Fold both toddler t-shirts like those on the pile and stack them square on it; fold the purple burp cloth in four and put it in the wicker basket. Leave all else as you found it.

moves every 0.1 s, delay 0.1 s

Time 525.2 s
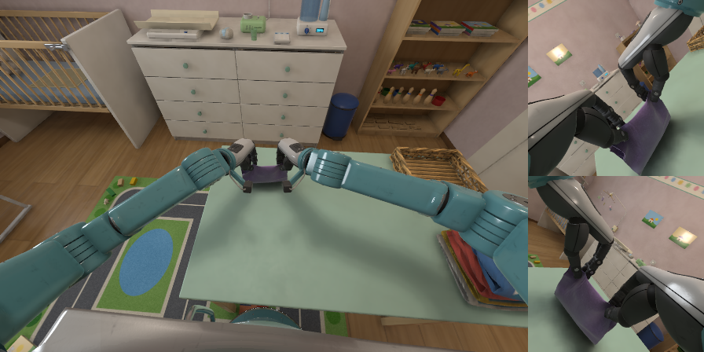C552 R518617352480594529469466589000t515536624i517551625m504550624e599575281 L495617352519594529470533411000t517463625i523449626m504452626e417596277

R501489509500501500500 L501489510500501500500
R501488509 L501489510500502500500
R501488509500501500500 L501488510
R501489508500502500500e499490506 L501488509500501500500
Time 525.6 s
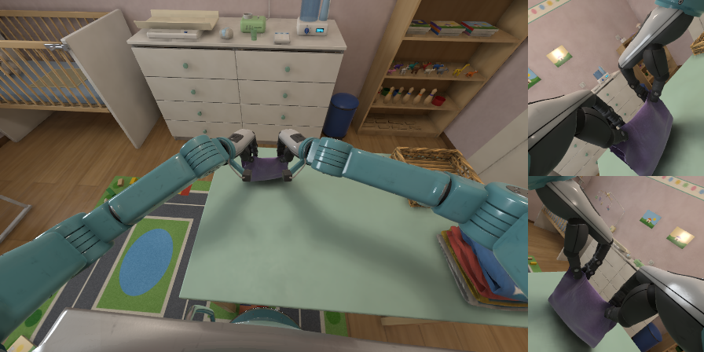C552 R518612356480594529470466589000t515536624i517551625m504550624e599573283 L495612356520594529468534411000t517463625i523449626m504452626e418594281

R501489507 L501488508500501500500
R501488507500501500500 L501488508500501500500
R501488506500501500500 L501488507500501500500
R502487505500502500500 L502488506500502500500e500490509
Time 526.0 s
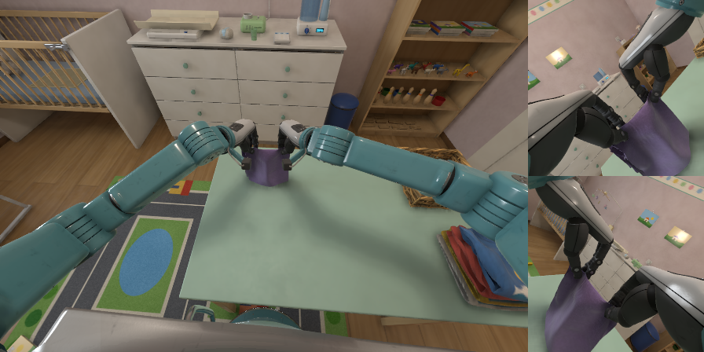C552 R518607359481594530472466590000t515536624i517551625m504550624e598569286 L496607359521594528467534412000t517463625i523449626m504452626e419591285

R503487505 L503488506500502500500e500490510
R503487504500502500500 L503487506500502500500
R504488504500502500500 L504487505
R504487503 L504486505500502500500
